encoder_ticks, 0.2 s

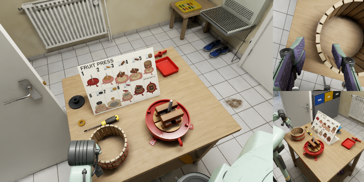R joints -85 94 60 128 -101 -95 -34, 614 113 155, 32 -7 -95, -21 -98 0, 51. Torso joints 589. Base. Camera 312 127 857, 42 -44 -80, -76 -65 -4
1085,3114,2733,3499,898,964,1666,51,589,0,0,2048

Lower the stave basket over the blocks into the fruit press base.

1091,3103,2752,3497,912,968,1674,26,589,0,0,2048
